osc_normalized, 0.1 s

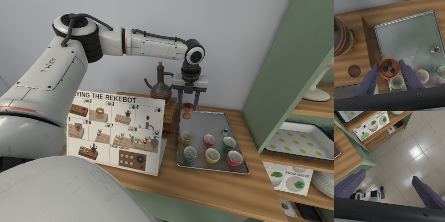R 366 -321 316, 25 -7 -97, -26 -97 0, 128. L 569 292 165, 23 10 -97, 45 -89 1, 54. Base. Head 40 37. Camera 137 56 497, 61 52 -60, 65 -76 0

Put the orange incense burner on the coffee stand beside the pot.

[0.000, 0.000, 0.000, 0.000, 0.000, 0.000, -1.00, -0.070, 0.129, 0.028, 0.003, -0.001, 0.017, 0.31, 0.000, 0.000, 0.000, 0.000, 0.000]
